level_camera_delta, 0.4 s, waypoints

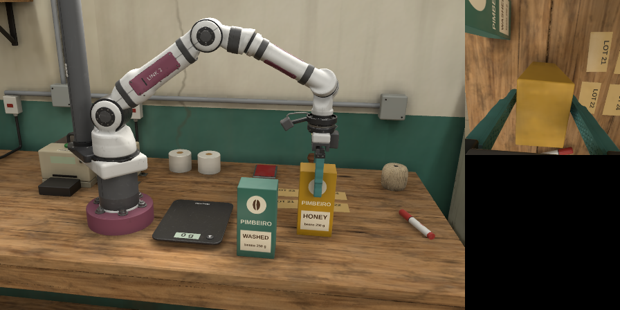R 207 425 990, 0 100 0, 15 0 99, 80. Camera 551, 0 33 94, 100 0 0

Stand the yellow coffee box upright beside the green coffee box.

R500499500500500500477
